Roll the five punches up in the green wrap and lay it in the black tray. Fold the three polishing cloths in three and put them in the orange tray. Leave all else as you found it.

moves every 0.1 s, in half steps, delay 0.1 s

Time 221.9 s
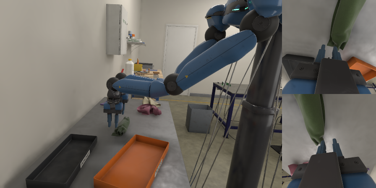C515 R470608528500600500400500508026e549550525 L465608477500600500600500492026e536538444

hold
L500500500
hold
hold
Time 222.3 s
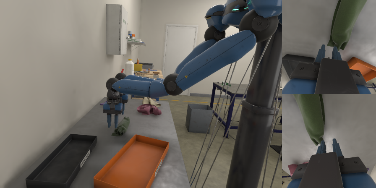C515 R469608528500600500400500508026e549550525 L465608477501600500600499492026e536538444

hold
R503498489499500499540 L500498497
R508496474499500499540 L500498494
R513496457500500500540 L500498489
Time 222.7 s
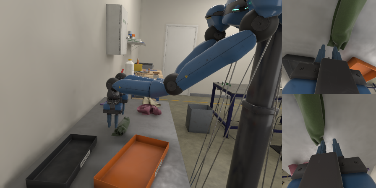C515 R470608526501600500400501508026e550550524 L465608477500600500600500492026e536539443

R517496444500500500540 L501496484
R519496443500500500540 L501496484
R516496446499500501538 L501498487
R516504449 L500498489
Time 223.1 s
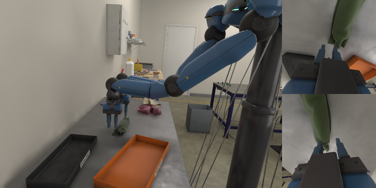C515 R473607515500600500400500508060e553553519 L465608474500600500600500492026e537540442

R515512453 L498498490
R509516462 L500498492
R508520472 L500500494
R505524483 L500500497
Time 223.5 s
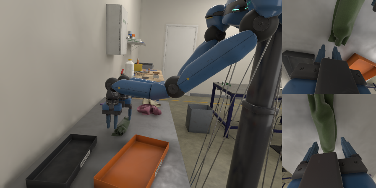C515 R476610505500600500400500508077e555554516 L465607472501600500600499492026e538541441

R503526494
R500526500
R501528501
R501522501
